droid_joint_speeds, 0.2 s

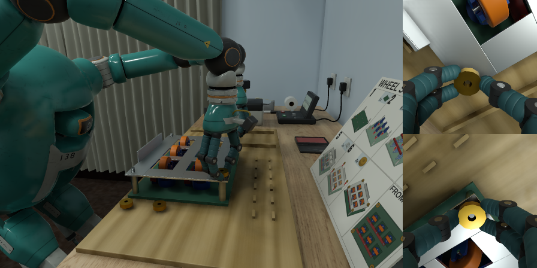R joints 146 47 -126 77 130 -67 163, 603 -134 844, -2 0 -100, -54 -84 1, 19, tips 0 -18 145, 12 19 147, -12 17 146. L joints 122 56 -82 81 -80 87 -165, 601 145 845, 1 0 -100, -80 60 -1, 18, tips 0 18 145, 12 -17 146, -12 -18 146. Torso joints 335. Base. Camera 680 -650 1083, -22 93 -29, 98 22 -4

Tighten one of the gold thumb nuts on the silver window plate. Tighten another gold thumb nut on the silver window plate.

[0.01, 0.01, 0.00, 0.01, 0.00, -0.01, 0.00, 0.97, 0.000, -0.050, 0.023, 0.000, 0.046, 0.022, 0.000, 0.032, 0.013, 0.01, 0.00, 0.00, 0.00, 0.01, 0.01, -0.01, 0.97, 0.000, 0.085, 0.044, 0.000, -0.058, 0.029, 0.000, -0.060, 0.028, 0.000, 0.000, 0.000, 0.00]
